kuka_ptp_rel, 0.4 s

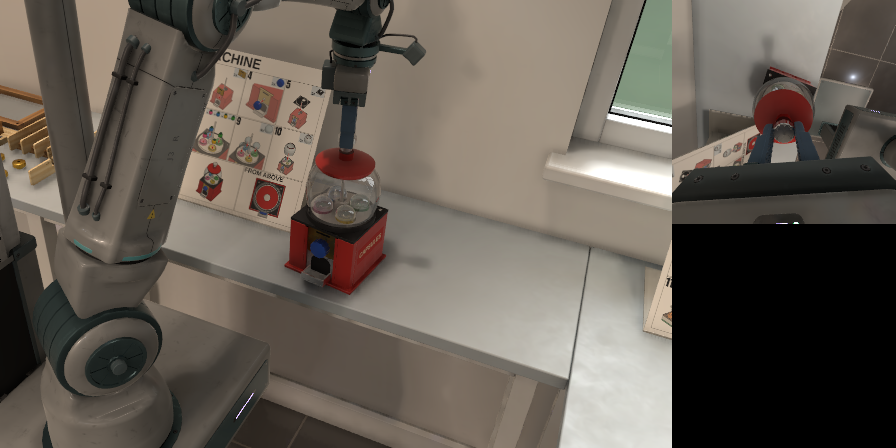R joints -57 16 25 92 -7 73 -114, 170 467 250, 0 0 -100, 29 -96 1, 27. Torso joints 394. Base. Camera 479 -426 718, -28 78 -56, 92 38 7

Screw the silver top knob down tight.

PTP_REL {A1 -4.82, A2 -0.60, A3 -6.00, A4 0.17, A5 1.61, A6 -0.36, A7 46.19}
GRIP(0.3)
